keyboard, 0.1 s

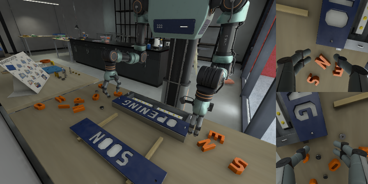R -162 384 728, -1 100 0, -74 -1 -67, 61, tips 0 -41 145, 12 38 147, -12 37 146. L 258 385 415, 0 100 -1, 48 1 88, 59, tips 0 39 146, 12 -37 146, -12 -37 147. Base. Camera 479, 1 46 89, 100 -3 0

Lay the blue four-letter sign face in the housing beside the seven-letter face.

R> a18 r1 s23 x3 L> a17 r1 s24
